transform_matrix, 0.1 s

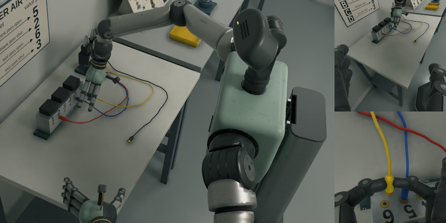R 617 -312 50, 8 29 -96, 1 96 29, 6, tips 0 -14 127, 23 87 141, 0 10 130, -23 85 142. L 400 287 320, 39 -84 -37, -92 -35 -18, 126, tips 0 76 145, 23 -74 147, 0 -74 147, -23 -74 147. Base. Camera 178 942 1333, 7 -71 -70, -97 -22 12
right matrix: -0.997 0.015 0.076 0.617 0.036 0.958 0.286 -0.312 -0.068 0.287 -0.955 0.050; gripper: 0.006; thumb: 0.000 -0.014 0.127; index: 0.023 0.087 0.141; middle: 0.000 0.010 0.130; ring: -0.023 0.085 0.142
left matrix: -0.022 -0.920 0.391 0.400 -0.411 -0.348 -0.842 0.287 0.911 -0.180 -0.370 0.320; gripper: 0.126; thumb: 0.000 0.076 0.145; index: 0.023 -0.074 0.147; middle: 0.000 -0.074 0.147; ring: -0.023 -0.074 0.147
base: 0.000 0.000 0.000

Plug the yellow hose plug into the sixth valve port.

right matrix: -0.996 0.022 0.082 0.628 0.044 0.960 0.278 -0.316 -0.073 0.281 -0.957 0.043; gripper: 0.000; thumb: 0.000 0.003 0.116; middle: 0.000 -0.016 0.110; ring: -0.023 0.085 0.143
left matrix: -0.024 -0.920 0.391 0.399 -0.411 -0.348 -0.843 0.287 0.912 -0.181 -0.369 0.320
